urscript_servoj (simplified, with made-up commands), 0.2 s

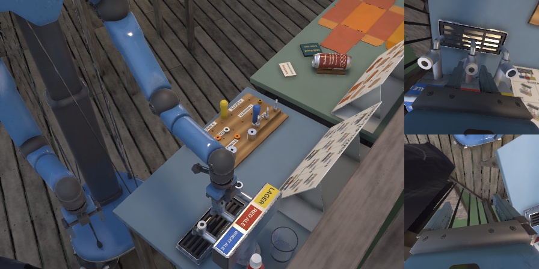R joints -7 9 104 0 -113 7, 478 -165 150, 0 0 -100, 0 100 0, 94. L joints 1 48 53 0 -101 14, 691 232 219, 0 0 -100, -27 96 0, 37. Torso joints 833. Base. Camera 1244 -154 1341, -56 33 -76, 54 84 -4
right: servoj([-0.1269, 0.1587, 1.8117, -0.0001, -1.9704, 0.1270])
right: rq_move(0)
left: servoj([0.0252, 0.8347, 0.9245, -0.0024, -1.7634, 0.2510])
left: rq_move(154)
set_torso([0.833])
set_base([0.000, 0.000, 0.0000])

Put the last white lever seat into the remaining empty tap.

right: servoj([-0.1268, 0.1581, 1.8127, 0.0000, -1.9707, 0.1269])
left: servoj([0.0250, 0.8393, 0.9588, -0.0027, -1.8013, 0.2509])
set_base([0.000, 0.000, -0.0002])
